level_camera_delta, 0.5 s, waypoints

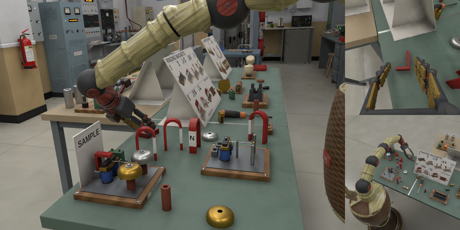R -125 358 993, 39 71 59, 83 0 -55, 66. Base. Camera 400, -1 31 95, 100 5 0

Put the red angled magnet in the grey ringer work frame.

R501512500499500501500 B500500500
